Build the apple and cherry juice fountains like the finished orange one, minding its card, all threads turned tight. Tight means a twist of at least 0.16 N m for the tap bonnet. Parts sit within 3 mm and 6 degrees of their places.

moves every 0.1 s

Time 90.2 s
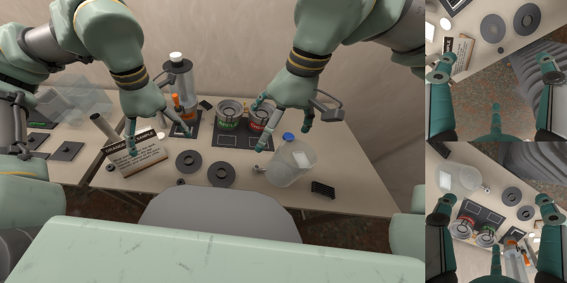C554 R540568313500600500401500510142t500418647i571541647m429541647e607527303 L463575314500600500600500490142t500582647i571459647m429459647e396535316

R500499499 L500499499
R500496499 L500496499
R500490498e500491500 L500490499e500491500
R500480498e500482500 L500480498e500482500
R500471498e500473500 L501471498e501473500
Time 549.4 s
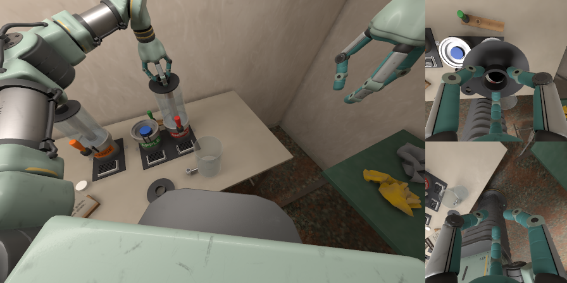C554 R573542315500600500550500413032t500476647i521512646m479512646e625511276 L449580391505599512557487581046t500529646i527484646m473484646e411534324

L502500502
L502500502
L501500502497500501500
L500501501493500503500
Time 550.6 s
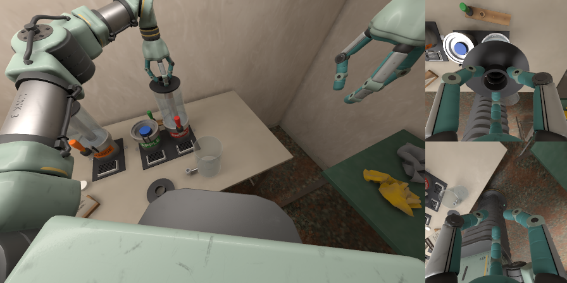C554 R572542315500600500550500413032t500476647i521512646m479512646e625511276 L449582392500600500558500582046t500529646i527484646m473484646e422532327

L499504498501500500500
L499510498502500499500
L499514497504500498500
L499514497506500497500
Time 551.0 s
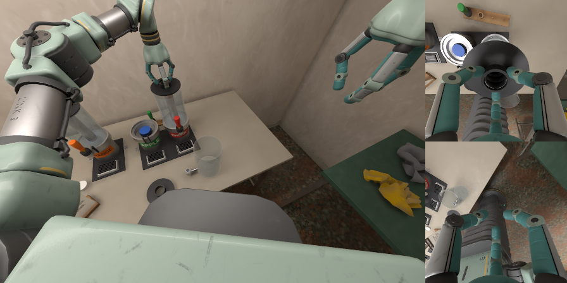C554 R572542315500600500550500413032t500476647i521512646m479512646e624511276 L449585392501600502558497582046t500529646i527484646m473484646e419534327

L499512497
L499509497
L499506496
L499502495501500500500
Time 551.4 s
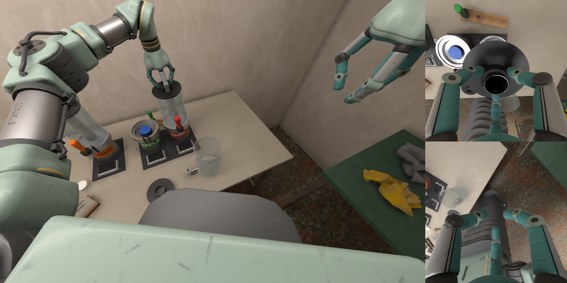C554 R572542315500600500550500413032t500476647i521512646m479512646e625511276 L449589392503600506558494582046t500530646i527484646m473484646e415537326

L499500494
L499500495
L499501496498500501500
L500502498496500501500
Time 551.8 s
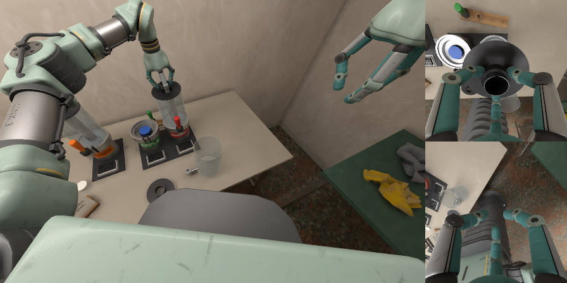C554 R572542315500600500550500413032t500476647i521512646m479512646e625511276 L449589391502600505557494582046t500530646i527484646m473484646e413538325

L500503500494500502500
L501502502494500502500
L501501501
hold
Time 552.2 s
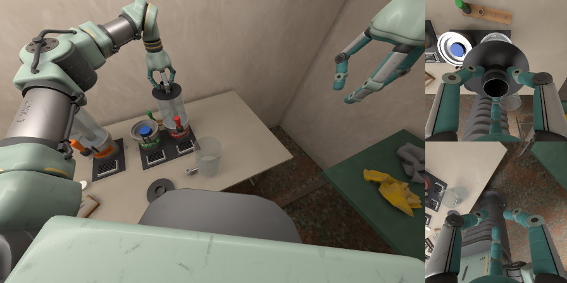C554 R572542315500600500550500413032t500476647i521512646m479512646e624511276 L449590392500600499558500582046t500529646i527484646m473484646e419537327

hold
hold
hold
hold
hold
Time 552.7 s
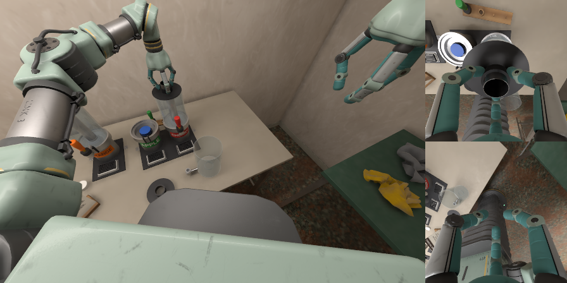C554 R572542315500600500550500413032t500476647i521512646m479512646e625511276 L449590392500600499558500582046t500530646i527484646m473484646e419537328

Lt500489496i483508494m515509494
Lt500496499i494503499m505503499
L500498498t500501500i501500500m499500500
L499496498t500502500i502499500m499499500
L499489498t500503500i503499500m498498500
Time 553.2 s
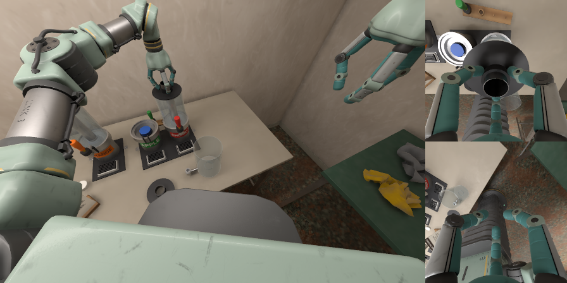C554 R572542315500600500550500413032t500476647i521512646m479512646e624511276 L449590392500600499558501582050t500532646i529483646m471483646e419537328

L499481496t500504500i503498500m497498500
L501475484500505500500t500512500i510494500m490494500
L502476468500511500500t500520500i516491500m483491500
L502486450500518500500t500525500i521488500m478488500e461496484
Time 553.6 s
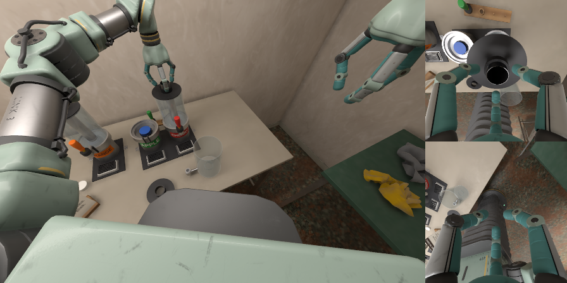C554 R572542315500600500550500413032t500476647i521512646m479512646e624511276 L449583388500600499561501579072t500544646i538478647m462478646e416533325

L502499438500524500500t500526500i524487500m476486500e454507481
L503510432500529500500t500526500i524486500m476486500
L506516432500533500500t500518501i519489500m482490500
L514520434499537500500i511494499
